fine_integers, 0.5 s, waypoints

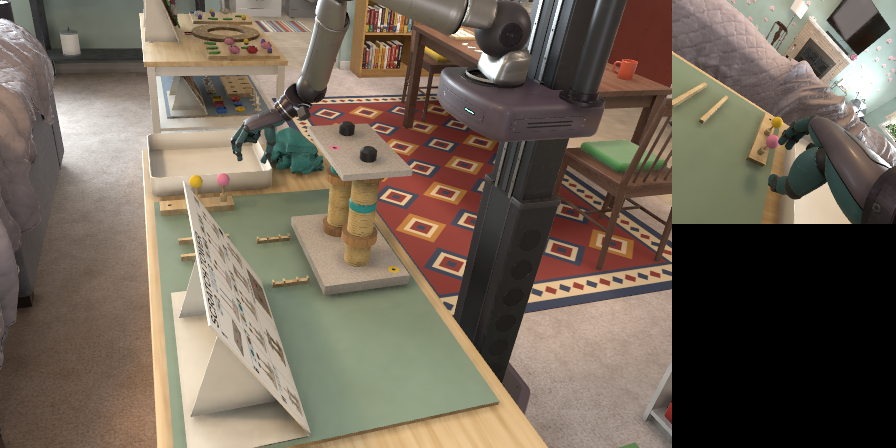R 546 -275 156, 19 -2 -98, 98 -10 19, 47, tips 15 16 124, 23 78 126, 7 78 125, -10 40 66, -21 40 59. Base. Camera 795 1062 773, -30 -81 -51, -95 31 8
54614,-27548,15584,22243,20030,1986,4687,1475,1572,12441,2350,7766,12571,676,7752,12526,-1009,3985,6567,-2119,3961,5909,0,0,0

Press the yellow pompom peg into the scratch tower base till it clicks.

68834,-28494,14759,24304,17192,1643,4671,1481,1503,12452,2351,7748,12569,678,7735,12522,-1015,3976,6567,-2089,3959,5905,16,8,-2
